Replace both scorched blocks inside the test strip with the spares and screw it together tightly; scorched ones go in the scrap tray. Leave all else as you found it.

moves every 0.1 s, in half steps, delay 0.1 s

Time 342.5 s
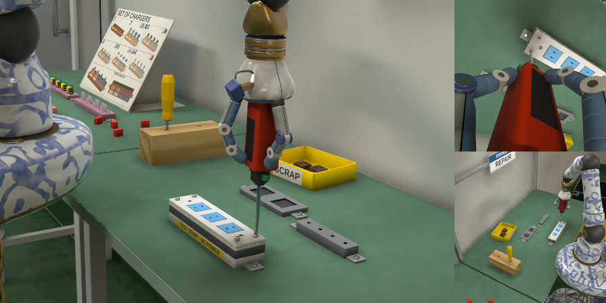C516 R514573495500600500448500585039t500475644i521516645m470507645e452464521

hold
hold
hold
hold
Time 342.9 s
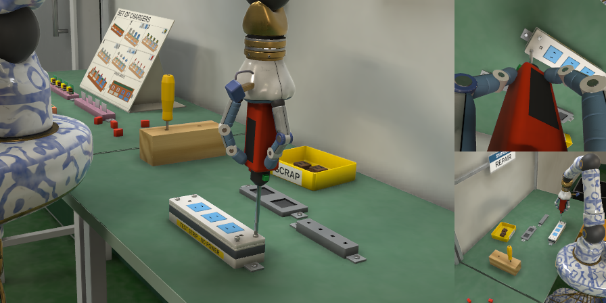C516 R514573495501600500447500585039t500475644i523514645m472509645e452464521

Ri462487476m536481476
Ri459490476m533477476
Ri456493475m531474476
R499504502
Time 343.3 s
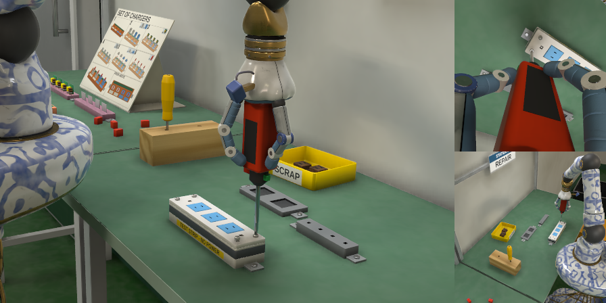C516 R514573495501600500446500584038t500475644i528510645m477513644e452464521

Ri455494475m530473476
hold
Rt501524487i455496474m529472476
hold
Rt501524487i454497474m529471475
hold
Rt501524487i453498473m528470475
Rt501524487m528469475
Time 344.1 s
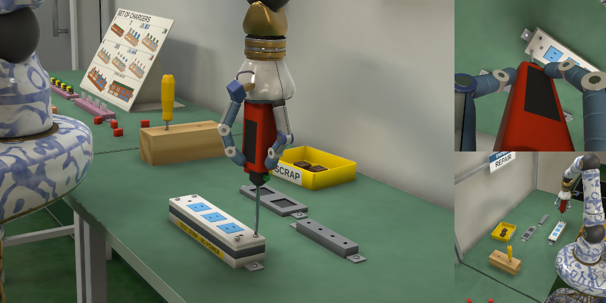C516 R514573495501600500446500584038t500475644i527511645m476512644e452464521

Rt501524487i453499473
Rt501523487m528469475
R501502503500504500500t501523487
R501498503500500500500t501524487m528469475
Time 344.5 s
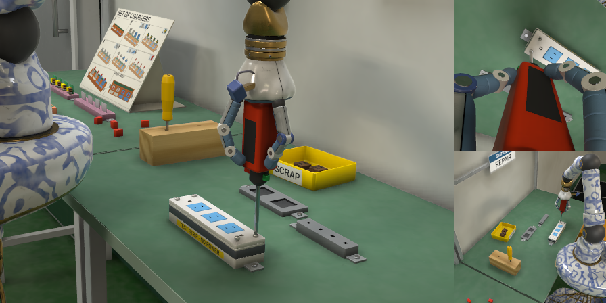C516 R514573495500600500446500584038t500475644i526512645m475511644e452464521

R501494503500498500500t501524487m528469475
R501492503501498498500t502524488
R501490503501494498500t502524488
R502490504499490497500t502524488m529471476
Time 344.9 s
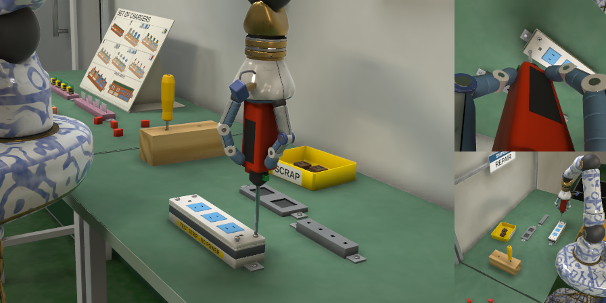C516 R514573495500600500441500581039t500475644i524514645m473509645e452464520

R502490504498488499500t502524487
R502490504500486500500t502524487i457495473
R502488504500486500500t502523487i459493473m532479477
R502486504501490498500t502523487i460491474m532482479
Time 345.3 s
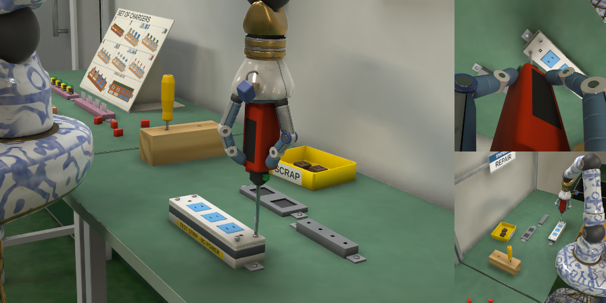C516 R514573495499600500432500573038t500476643i520518645m470501644e452464520

R501480505501496498500t502523487i462490474m533484479
R501472505t500522488i471474476m541494477
R501466503502504497500
R494468499502508497500
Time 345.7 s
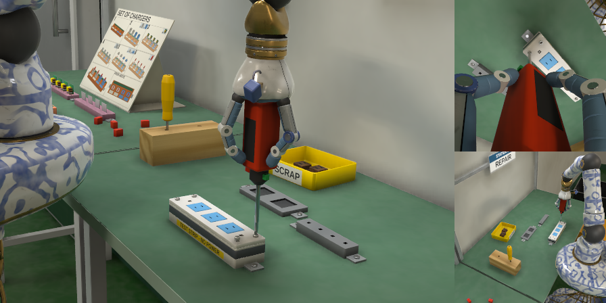C516 R514572495499600499427500568037t500477643i517520644m469500643e451463520

R489486491503514499500
R484494488503522499500i470477476m540492477
R478498486500524500500
R474498484500524500500
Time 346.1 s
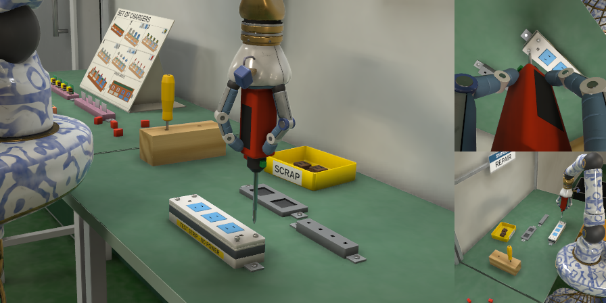C516 R512568494500600500434500575037t500477643i519518645m470501644e448462520

R478500486500522500500
R483502490500516500500i469478476
R490504494499510502500
hold
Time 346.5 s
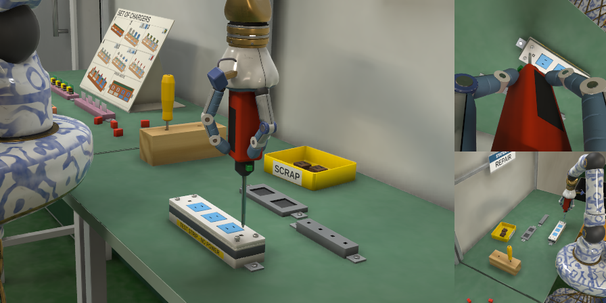C516 R507568491501600500446500584037t500477643i519518645m470501644e446460520

hold
hold
R494502499
R490506497i469479476m539491477
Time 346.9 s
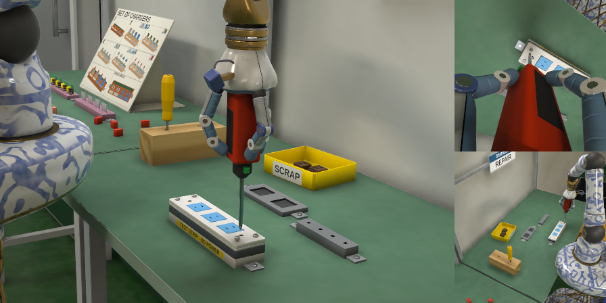C516 R507569490500600500448500585037t500477643i519518645m470501644e446461520

hold
hold
hold
R500500500
R500502500
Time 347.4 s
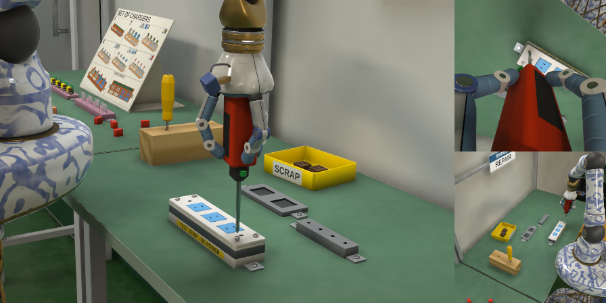C516 R506570490500600500448500585037t500477643i519518645m470501644e446461520

R500504500
R500502500
R500504500i468480476
R500506500
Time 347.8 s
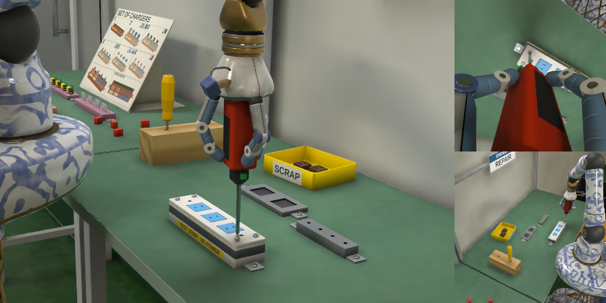C516 R506571490500600500448500585037t500477643i519518645m470501644e447461520

R499508502
R499508502
R500508500
R500508500m539490478
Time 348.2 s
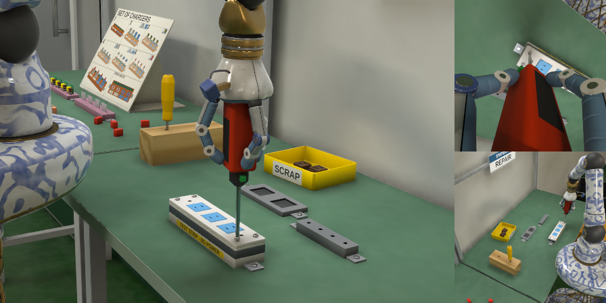C516 R506572490500600500448500585037t500477643i518519645m470501643e447461520

hold
hold
hold
R500508500
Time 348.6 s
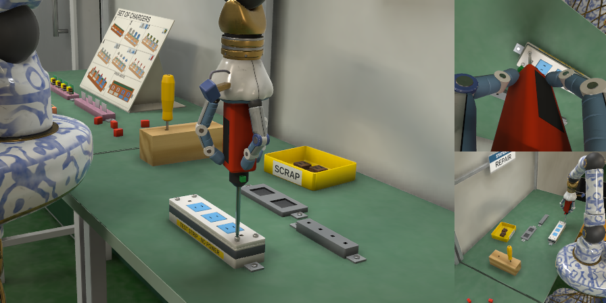C516 R506572490500600500448500585037t500477643i518519644m470500643e447461520

hold
R500508500
hold
hold
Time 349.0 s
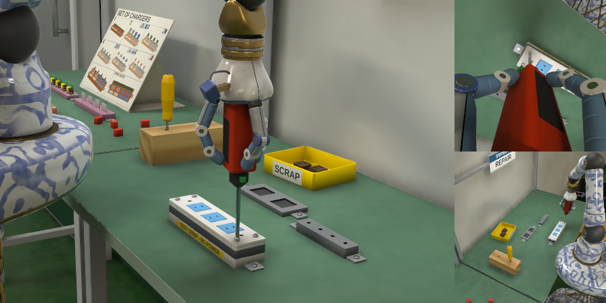C516 R506572490500600500448500585037t500477643i518519644m470500643e447461519

R499510502
hold
hold
hold
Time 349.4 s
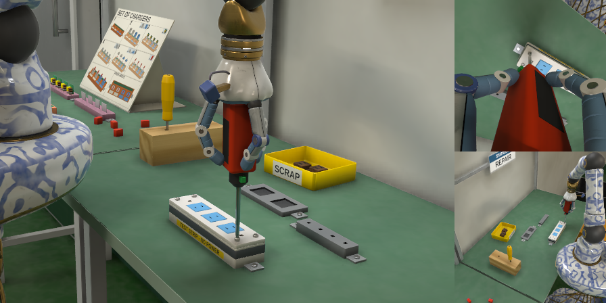C516 R506573490500600500448500585037t500477643i518519644m470500643e447461519

hold
Ri468481476m538490478
hold
hold
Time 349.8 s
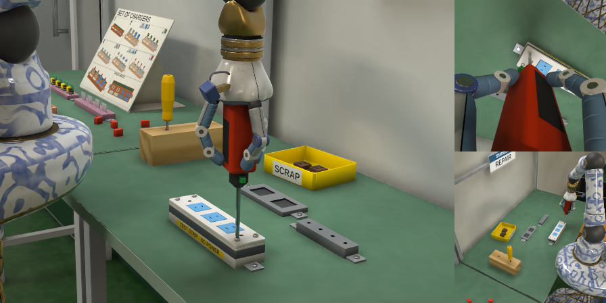C516 R506573490500600500448500585037t500477643i518519644m470500643e447461519

R500510500
hold
hold
hold
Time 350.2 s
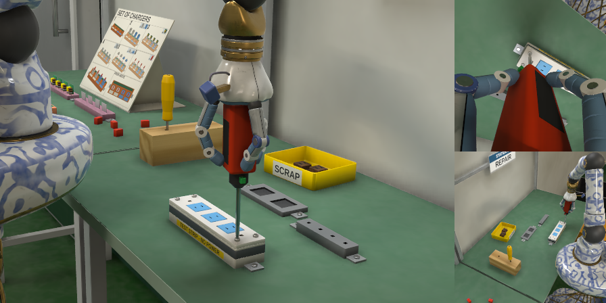C516 R506573490500600500448500585037t500477643i518519644m470500643e448461519

hold
hold
hold
hold
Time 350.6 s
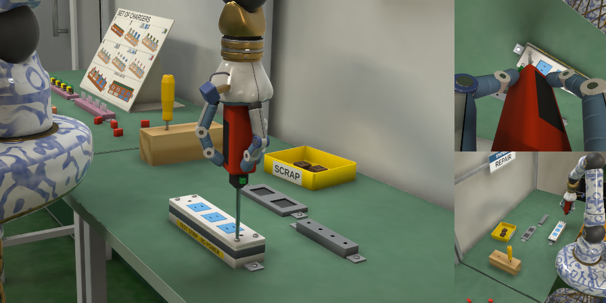C516 R506573490500600500448500585037t500477643i518519644m470500643e448462519

hold
hold
hold
hold
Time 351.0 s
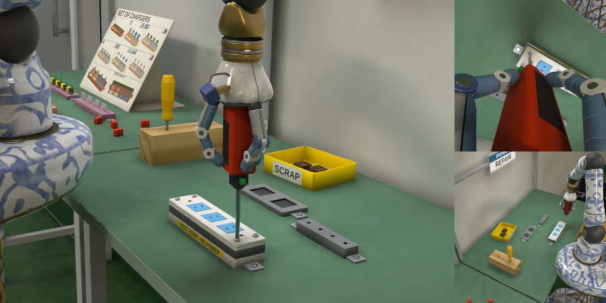C516 R506573490500600500447500585037t500477643i518519644m470500643e448462519

hold
hold
hold
R500506500
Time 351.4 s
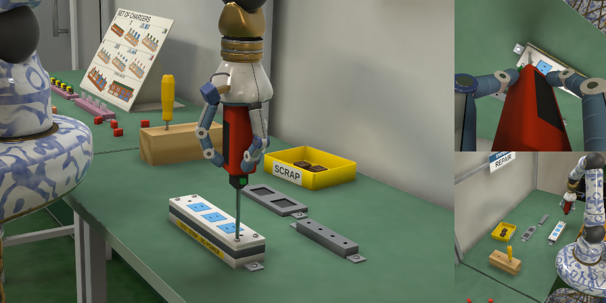C516 R506573490500600500447500585037t500477643i519518645m470501643e448462519

Ri466483476m537489478
hold
Rt500521489i461487474m535484477
hold
Ri461488474m535483477
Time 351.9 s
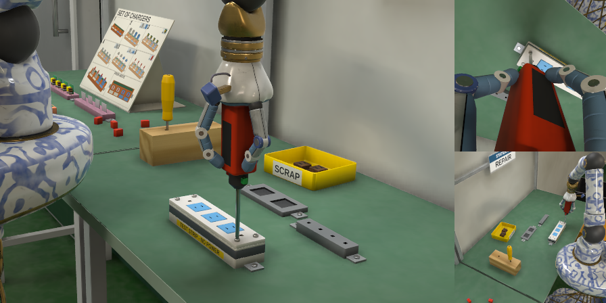C516 R506573490501600500446501584037t500477643i522516645m472504644e447461519

hold
hold
Rt501521489i460489474m534482476
hold
hold
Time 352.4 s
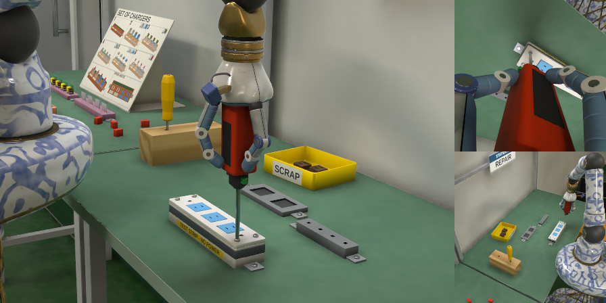C516 R506573490501600500446500584037t500477643i522517645m472503644e447461519

R498500499500502500500
R498496499500498500500t501521489i460490474m534481476
R498494499500494500500
R498492499500492500500
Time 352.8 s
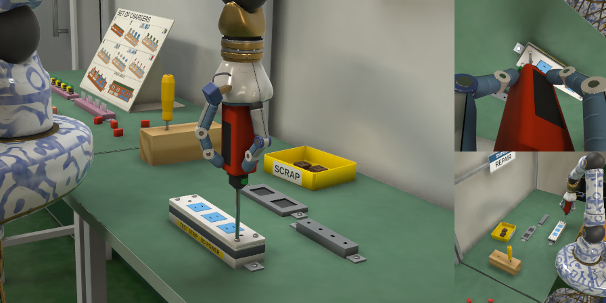C516 R506573490500600500443500582037t500477643i521518645m471502644e447461519

R500490500500492500500
R499488502500490500500
R499482502500492500500
R499476502501496498500
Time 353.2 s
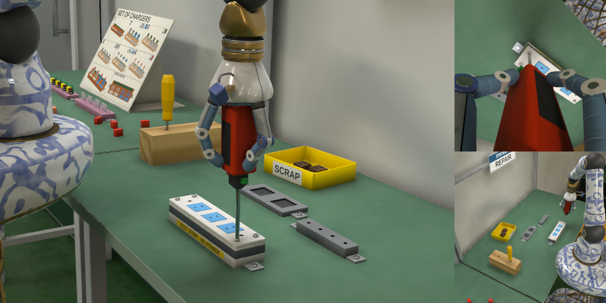C516 R506573490499600500436500577037t500477643i518520645m470500643e447461519

R499466502i471474476m541494478
R496464507i475471477m542496478
R496478526500504500500
R495486551
